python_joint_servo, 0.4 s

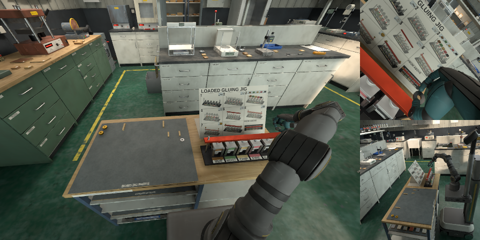R joints 46 30 -14 73 43 62 -72, 428 -373 165, 0 0 -100, 100 -1 0, 10, tips 13 23 91, 15 53 92, 5 38 53. Torso joints 373. Base. Camera 23 150 632, 74 -8 -67, -10 -99 0
arm.servo_j([0.808, 0.518, -0.242, 1.279, 0.750, 1.090, -1.259])
arm.gripper.move(0.010)
arm.move_thumb(0.013, 0.023, 0.091)
arm.move_index(0.015, 0.053, 0.092)
arm.move_middle(0.005, 0.038, 0.053)
torso.move(0.373)
base.move(0.000, 0.000, 0.000)

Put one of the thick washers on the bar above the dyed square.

arm.servo_j([0.826, 0.556, -0.243, 1.220, 0.754, 1.115, -1.256])
arm.gripper.move(0.000)
arm.move_thumb(0.013, 0.028, 0.089)
arm.move_index(0.016, 0.047, 0.089)
